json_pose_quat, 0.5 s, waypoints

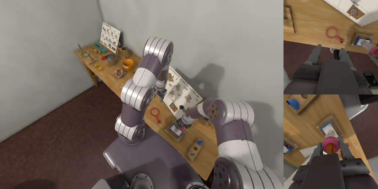R 369 19 964, 0 0 -100, -91 41 0, 55. L 388 272 1051, 0 0 -100, -1 -100 0, 62. Base. Camera -6 52 1733, 40 40 -83, 71 -71 0
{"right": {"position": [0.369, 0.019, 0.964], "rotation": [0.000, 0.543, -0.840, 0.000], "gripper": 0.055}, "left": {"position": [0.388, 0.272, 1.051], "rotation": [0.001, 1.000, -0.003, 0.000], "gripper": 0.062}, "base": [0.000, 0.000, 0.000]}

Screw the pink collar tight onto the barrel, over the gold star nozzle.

{"right": {"position": [0.369, 0.020, 0.964], "rotation": [0.001, 0.411, -0.911, 0.000], "gripper": 0.045}}
